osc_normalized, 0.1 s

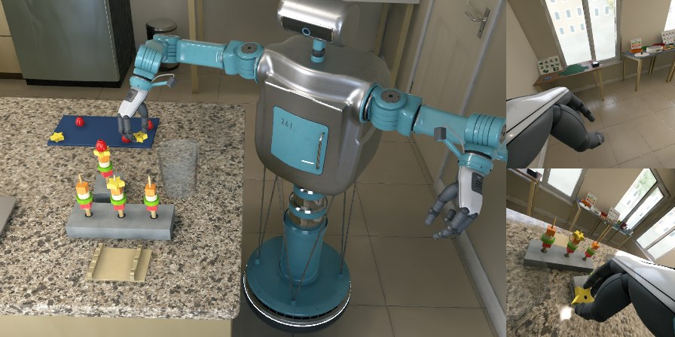R 488 -345 170, 1 11 -99, 100 -3 0, 24, tips 16 21 125, 22 64 126, 4 57 126. L 456 509 291, 34 -37 -87, -73 -68 0, 14, tips 15 -27 124, 15 -67 125, 7 -44 74. Base. Camera 1266 604 991, -65 -44 -62, -59 81 4

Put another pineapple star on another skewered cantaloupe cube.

[0.092, 0.114, 0.040, -0.001, 0.001, -0.028, 0.80, 0.000, 0.000, 0.000, 0.000, 0.000, 0.000, 0.000, 0.000, 0.000, 0.000, 0.000, 0.000, 0.000, 0.000, 0.000, 0.70, 0.000, 0.000, 0.000, 0.000, 0.000, 0.000, 0.000, 0.000, 0.000, 0.000, 0.000, 0.000]
